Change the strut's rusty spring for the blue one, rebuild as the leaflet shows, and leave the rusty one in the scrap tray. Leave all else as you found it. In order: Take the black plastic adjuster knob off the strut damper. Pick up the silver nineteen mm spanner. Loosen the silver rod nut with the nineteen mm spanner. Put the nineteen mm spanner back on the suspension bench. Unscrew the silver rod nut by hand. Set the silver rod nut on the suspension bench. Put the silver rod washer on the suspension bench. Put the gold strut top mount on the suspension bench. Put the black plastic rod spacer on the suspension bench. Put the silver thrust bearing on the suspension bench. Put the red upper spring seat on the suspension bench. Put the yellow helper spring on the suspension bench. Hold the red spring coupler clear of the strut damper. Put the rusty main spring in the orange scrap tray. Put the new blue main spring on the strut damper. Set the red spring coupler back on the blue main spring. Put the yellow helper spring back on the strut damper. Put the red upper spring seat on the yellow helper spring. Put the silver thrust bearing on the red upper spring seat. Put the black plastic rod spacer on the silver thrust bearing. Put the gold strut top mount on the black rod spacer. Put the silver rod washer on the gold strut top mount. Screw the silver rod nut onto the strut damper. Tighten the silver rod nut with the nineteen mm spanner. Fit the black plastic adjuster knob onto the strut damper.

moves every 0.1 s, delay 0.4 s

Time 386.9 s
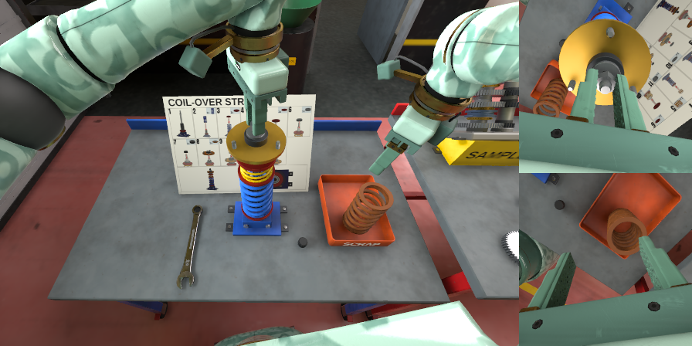C553 R561585321492599507564500577070e626523278 L498568325500600500467500594018e437535296 E490553

L500498499
L500500499500499500511
hold
hold
hold
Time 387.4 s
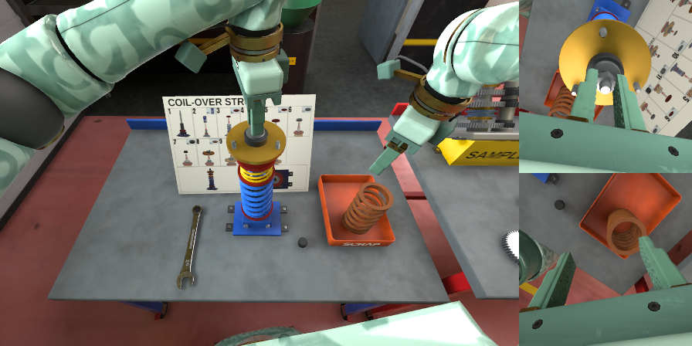C553 R561585321492599507564500577070e626523278 L498568325500600500476500597018e437535296 E490553

L500500500500498500500
L500500499500488500500
L500499499500475500500
L499499499500460500500
L499499500500448500500
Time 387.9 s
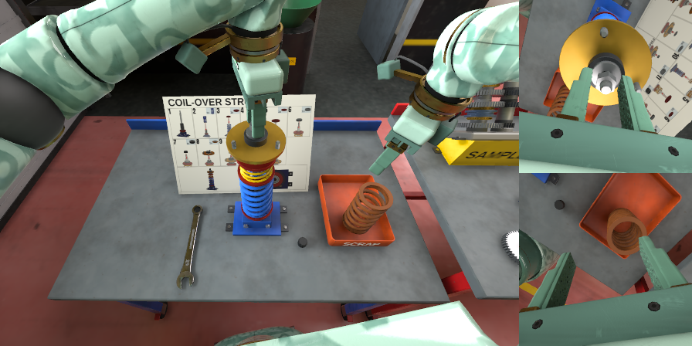C553 R561585321492599507564500577070e626523278 L498568325500600500475500597029e437535296 E490553

L499499500501442500500
L500499499501441499500
L500499499501441499500
L500499499500441499500
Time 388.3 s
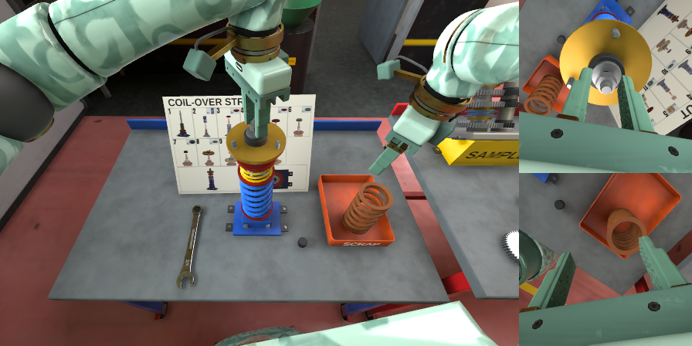C553 R561585321492599507564500577070e626523278 L498568325499600500444500583029e435531296 E490553

L500499500500441499500
L500499500500441499500
L500499499500441500500
L500499499500441500500
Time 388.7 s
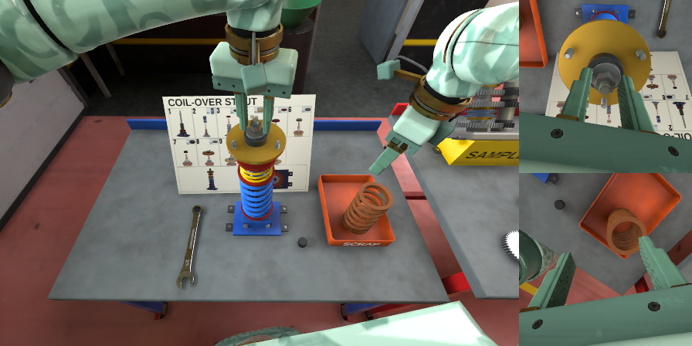C553 R561585321492599507564500577070e626523278 L498568325500600500400500500029e434518294 E490553

L500499500501441499500
L500499500501441499500e506475490
L500499499500441499500
L500499499500441499500
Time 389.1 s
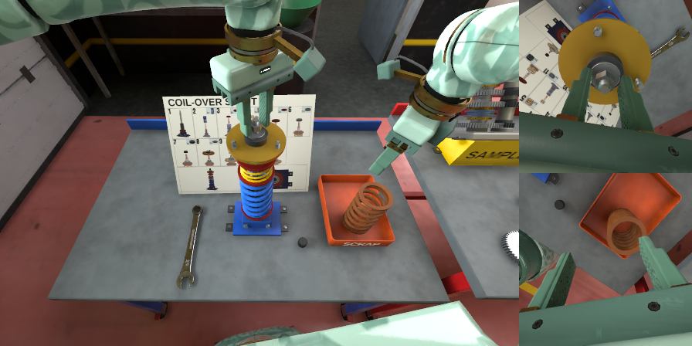C553 R561585321492599507564500577070e626523278 L498568325500600500428500431029e434511292 E490553

L500499500500441500500e508488494
L500499500500442500500e503497498
L500499500500441499500e500500500
L499499500501441499500e500498499
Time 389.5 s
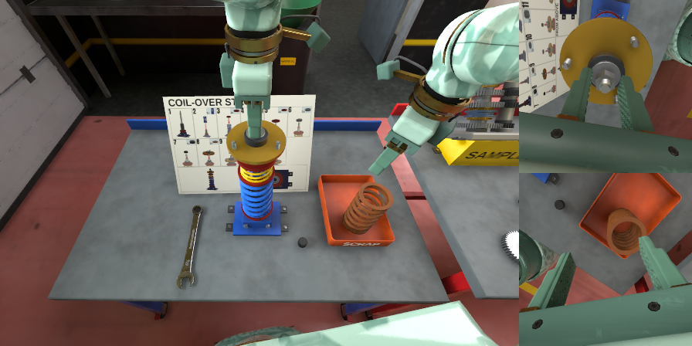C553 R561585321492599507564500577070e626523279 L499569325501600500518500402029e438500288 E490553

L499499500501441499500e501499500
L500500499500441499500e501501501
L500499500500441499500e500502501
L500499500500443499500e501501501
